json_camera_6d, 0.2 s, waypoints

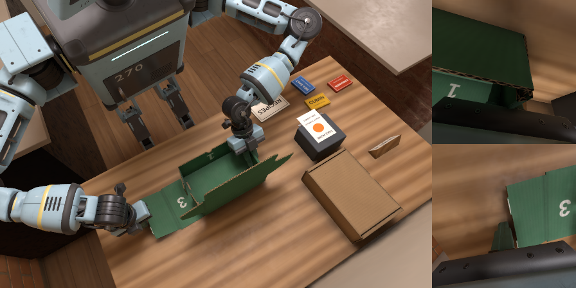R -230 252 872, 16 41 90, 85 -51 9, 0. L 126 62 933, 31 79 52, 86 -47 20, 13. Base. Camera 1668, -6 -47 -88
{"right": {"position": [-0.230, 0.252, 0.872], "rotation": [-0.496, -0.753, 0.433, 0.854, -0.512, 0.088], "gripper": 0.000}, "left": {"position": [0.126, 0.062, 0.933], "rotation": [-0.408, -0.381, 0.830, 0.857, -0.472, 0.204], "gripper": 0.013}, "base": [0.000, 0.000, 0.000]}

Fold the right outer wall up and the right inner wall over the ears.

{"right": {"position": [-0.217, 0.238, 0.860], "rotation": [-0.496, -0.754, 0.431, 0.848, -0.527, 0.055], "gripper": 0.000}, "left": {"position": [0.130, 0.067, 0.940], "rotation": [-0.404, -0.370, 0.837, 0.854, -0.479, 0.201], "gripper": 0.013}, "base": [0.000, 0.000, 0.000]}
